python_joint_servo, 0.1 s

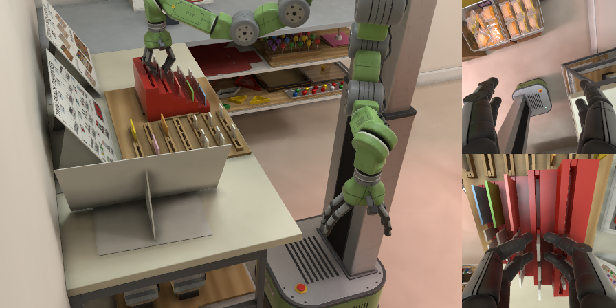R joints 20 14 39 61 119 149 98, 541 -367 1007, 0 0 -100, 100 1 0, 16, tips 19 -16 147, 18 16 147, -18 16 147, -18 -16 146. L joints 62 -30 69 71 125 141 -136, 244 506 971, 0 0 -100, 95 -32 0, 126, tips 18 74 147, 18 -74 147, -18 -74 147, -18 74 147. Torso joints 822. Base. Camera 840 1282 1872, -26 -76 -60, -95 32 2
right.servo_j([0.356, 0.236, 0.683, 1.059, 2.074, 2.607, 1.711])
right.gripper.move(0.016)
right.move_thumb(0.019, -0.016, 0.147)
right.move_index(0.018, 0.016, 0.147)
right.move_middle(-0.018, 0.016, 0.147)
right.move_ring(-0.018, -0.016, 0.146)
left.servo_j([1.088, -0.529, 1.204, 1.239, 2.190, 2.460, -2.368])
left.gripper.move(0.126)
left.move_thumb(0.018, 0.074, 0.147)
left.move_index(0.018, -0.074, 0.147)
left.move_middle(-0.018, -0.074, 0.147)
left.move_ring(-0.018, 0.074, 0.147)
torso.move(0.822)
base.move(0.000, 0.000, 0.000)

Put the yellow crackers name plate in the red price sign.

right.servo_j([0.357, 0.233, 0.709, 1.047, 2.054, 2.631, 1.689])
